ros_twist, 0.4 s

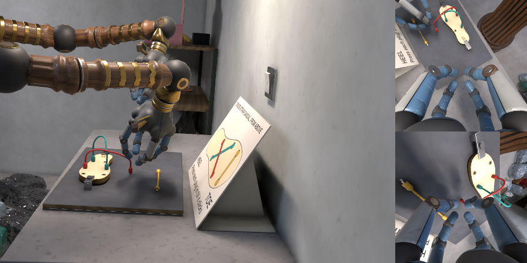R 792 -13 91, -34 30 -89, -25 88 40, 28, tips 0 -24 179, 24 0 179, 0 24 179, -24 0 179. L 775 281 211, -23 -41 -88, -92 -19 33, 30, tips 0 25 179, 24 0 179, 0 -25 179, -24 1 179. Camera 886 -1251 468, 6 97 -23, 100 -4 7

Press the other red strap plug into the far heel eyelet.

right_twist: {linear: {x: 0.002, y: 0.003, z: 0.001}, angular: {x: 0.06, y: -0.03, z: 0.21}}
right_gripper: {position: 0.019}
right_thumb: {thumb_x: 0.000, thumb_y: 0.008, thumb_z: -0.005}
right_index: {index_x: -0.012, index_y: 0.000, index_z: -0.005}
right_middle: {middle_x: 0.000, middle_y: -0.012, middle_z: -0.006}
right_ring: {ring_x: 0.013, ring_y: 0.000, ring_z: -0.006}
left_twist: {linear: {x: 0.000, y: 0.000, z: 0.000}, angular: {x: 0.00, y: 0.00, z: 0.00}}
left_gripper: {position: 0.030}
left_thumb: {thumb_x: 0.000, thumb_y: 0.000, thumb_z: 0.000}
left_index: {index_x: 0.000, index_y: 0.000, index_z: 0.000}
left_middle: {middle_x: 0.000, middle_y: 0.000, middle_z: 0.000}
left_ring: {ring_x: 0.000, ring_y: 0.000, ring_z: 0.000}
